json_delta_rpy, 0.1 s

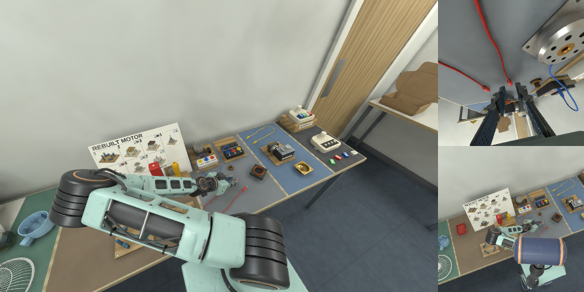R 390 -157 40, 25 -73 -64, 95 32 0, 26. Base. Camera -6 101 757, 65 -30 -70, -41 -91 0

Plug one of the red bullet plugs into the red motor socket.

{"arm": {"position": {"x": 0.8, "y": -2.9, "z": -5.7}, "rotation": {"roll": 0.1, "pitch": 0.5, "yaw": 0.4}}}
